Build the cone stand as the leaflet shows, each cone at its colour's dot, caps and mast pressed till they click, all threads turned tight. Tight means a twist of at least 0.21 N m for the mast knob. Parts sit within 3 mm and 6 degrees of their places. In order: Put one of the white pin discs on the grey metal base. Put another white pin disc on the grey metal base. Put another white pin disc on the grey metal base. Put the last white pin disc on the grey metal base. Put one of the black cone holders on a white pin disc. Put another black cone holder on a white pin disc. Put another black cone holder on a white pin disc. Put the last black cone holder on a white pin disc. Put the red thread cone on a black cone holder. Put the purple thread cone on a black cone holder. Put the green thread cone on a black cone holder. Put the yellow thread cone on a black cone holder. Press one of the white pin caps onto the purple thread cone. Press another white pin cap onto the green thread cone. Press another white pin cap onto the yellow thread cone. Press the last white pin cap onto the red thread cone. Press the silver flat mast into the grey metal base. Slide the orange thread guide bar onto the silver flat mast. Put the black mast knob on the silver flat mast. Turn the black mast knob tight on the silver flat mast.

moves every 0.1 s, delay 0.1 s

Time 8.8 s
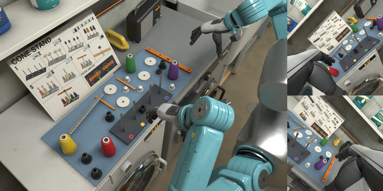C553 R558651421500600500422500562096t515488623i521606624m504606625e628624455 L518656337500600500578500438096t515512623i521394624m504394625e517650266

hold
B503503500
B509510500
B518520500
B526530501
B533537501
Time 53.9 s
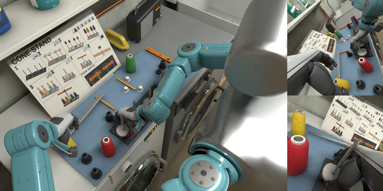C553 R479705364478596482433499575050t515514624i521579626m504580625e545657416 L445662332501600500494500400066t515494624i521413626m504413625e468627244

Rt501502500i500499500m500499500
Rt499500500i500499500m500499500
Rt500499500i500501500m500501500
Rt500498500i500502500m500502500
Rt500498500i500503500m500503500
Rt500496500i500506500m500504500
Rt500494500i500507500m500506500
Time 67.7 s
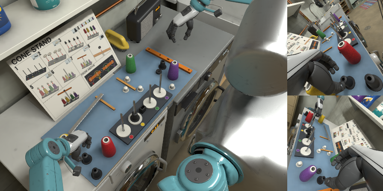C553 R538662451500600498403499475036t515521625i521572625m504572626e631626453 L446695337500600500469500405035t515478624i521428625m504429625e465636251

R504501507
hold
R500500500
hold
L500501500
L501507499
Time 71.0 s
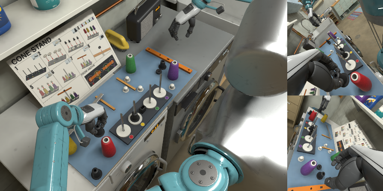C553 R540662454500600500404500471036t515521625i521572625m504572626e632625452 L463673350500600500447500415017t515469624i521438625m504437625e459632262

L532482528500515499500
L527488523500513500500e493494532
Re501496500 L520495517500510500500
L512503510501507500500
L506505505
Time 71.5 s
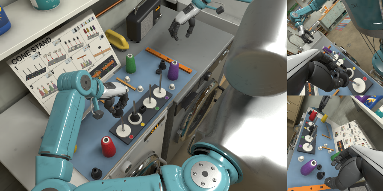C553 R540663454500600500404500471036t515521625i521572625m504572626e632625452 L478665363500600499427499431017t515469624i521438625m504437625e455630279

hold
L500501501500500499500
hold
hold
L500503499501500500500
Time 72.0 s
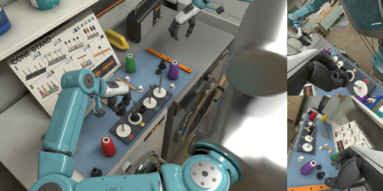C553 R540662454500600500404500471036t515521625i521572625m504572626e632625452 L479666364501600500425501433017t515469624i521438625m504437625e455631281

L500506499502500499500
L499506499
L499504499
L500505500
L500505500
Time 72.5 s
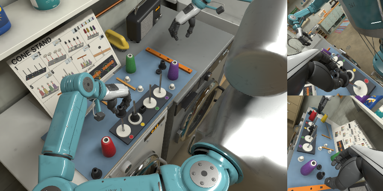C553 R540662454500600500404500471036t515521625i521572625m504572626e632625452 L479668364502600502425503434017t515469624i521438625m504437625e455632280

L500503500
hold
hold
L500508500
L500517500
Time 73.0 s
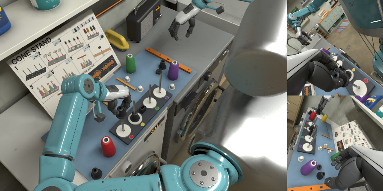C553 R540662454500600500404500471036t515521625i521572625m504572626e632625452 L479670364502600502425502434017t515469624i521438625m504437625e455633280

L500525500498500498500
L499529501495500496500
L498529502491501492500
L498526503487501489500i499504499m500503499
L498524503486500487500t500494499
